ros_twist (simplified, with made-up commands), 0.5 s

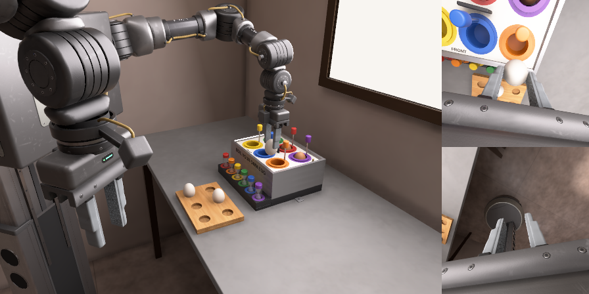R 420 -300 1186, 0 0 -100, -9 -100 0, 33. L 526 401 1012, 0 0 -100, 68 -73 0, 40. Base. Camera 668 -573 1459, -28 86 -43, 95 30 -2

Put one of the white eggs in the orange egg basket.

right_twist: {linear: {x: 0.000, y: 0.000, z: 0.000}, angular: {x: 0.00, y: 0.00, z: 0.00}}
right_gripper: {position: 0.033}
left_twist: {linear: {x: 0.023, y: 0.031, z: -0.032}, angular: {x: 0.00, y: 0.00, z: 0.00}}
left_gripper: {position: 0.036}
cmd_vel: {linear: {x: 0.000, y: 0.000}, angular: {z: 0.000}}
